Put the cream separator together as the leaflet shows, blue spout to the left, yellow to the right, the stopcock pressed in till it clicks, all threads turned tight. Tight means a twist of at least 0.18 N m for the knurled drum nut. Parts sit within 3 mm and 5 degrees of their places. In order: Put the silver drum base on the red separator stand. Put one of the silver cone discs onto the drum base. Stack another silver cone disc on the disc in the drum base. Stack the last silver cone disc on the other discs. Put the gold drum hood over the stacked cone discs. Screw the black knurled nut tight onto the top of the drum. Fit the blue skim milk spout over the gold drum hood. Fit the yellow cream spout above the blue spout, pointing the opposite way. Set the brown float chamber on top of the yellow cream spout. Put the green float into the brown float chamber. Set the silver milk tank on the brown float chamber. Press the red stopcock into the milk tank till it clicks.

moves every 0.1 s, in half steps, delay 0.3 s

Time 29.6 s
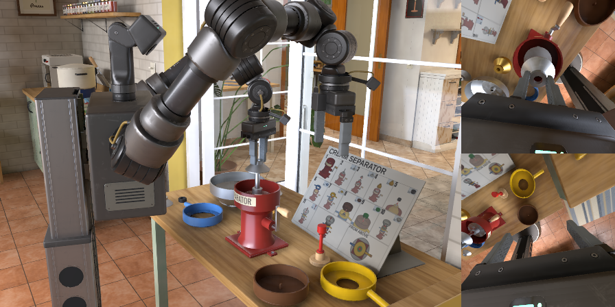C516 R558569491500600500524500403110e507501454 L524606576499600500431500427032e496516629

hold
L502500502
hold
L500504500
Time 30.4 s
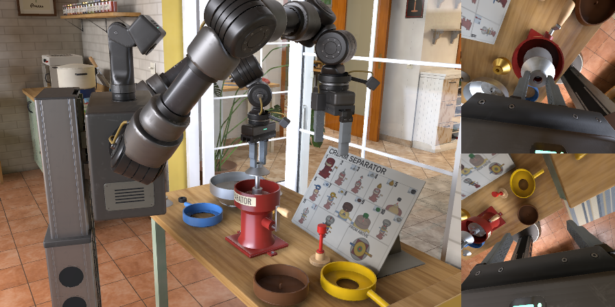C516 R558569490500600500524500403110e507501454 L524606576500600500431500427032e496516629

L500544502
L498554502
L498558500500500498500
L500552500
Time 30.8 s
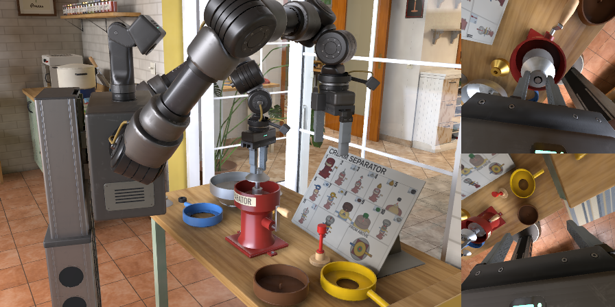C516 R558569490500600500524500403110e507501454 L525612576500600500431500427032e498519629

L500540500
L500526500
hold
hold
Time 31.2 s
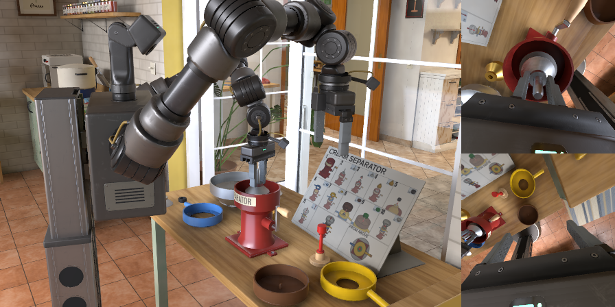C516 R558569490500600500524500403110e506501454 L524623576500600500431500427032e503526629

hold
L500508500500500502524
hold
hold
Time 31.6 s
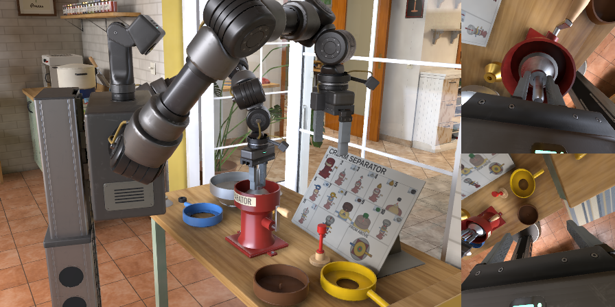C516 R558569490500600500524500403110e507501454 L524624576501600500431501427032e504528629

hold
L500496500
L498472500
L498444500
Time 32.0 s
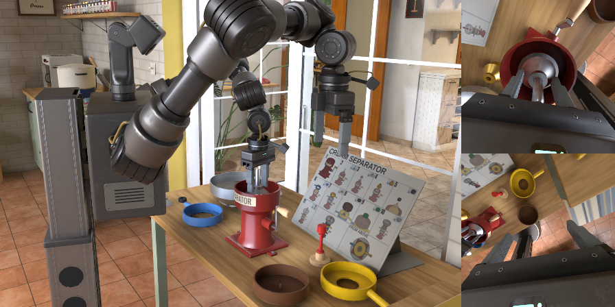C516 R558569490500600500524500403110e507501454 L525625576500600500431500427056e504529628

L500412508500494500500
L505396520500488500500e455434518
L512406550500484500500
L517434579500482500506
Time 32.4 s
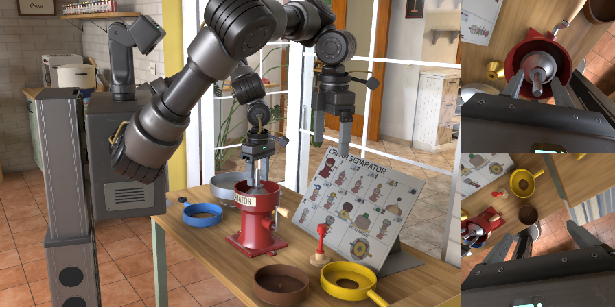C516 R558569490500600500524500403110e506501454 L524618576500600500431500427056e502526629

L522472605500480500500
L526498617500480500500
L526522617500480500500e479518573
L526532615500480500500e482524569
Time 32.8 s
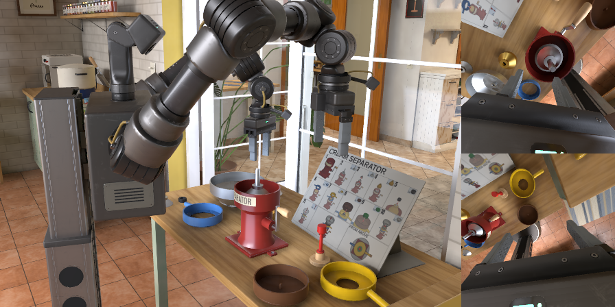C516 R558569490500600500524500403110e507501454 L527601587500600500440500420062e494515636

L524540611500480500500e484530565
L524544611500480500500e488534560
L524548609502480500500
L524552607502480500500
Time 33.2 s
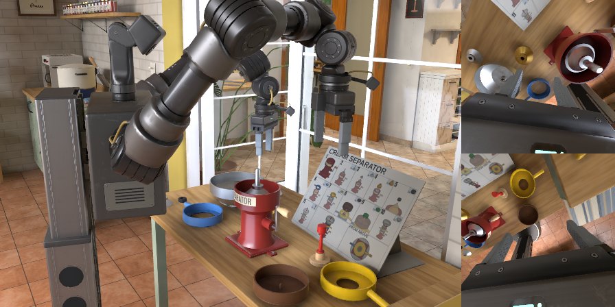C516 R558569490500600500524500403110e507501454 L533607614500600499454500411062e488520655

L524556605502480500500
L524558605500480500500
L522558603500480498500
L522560601500480498500
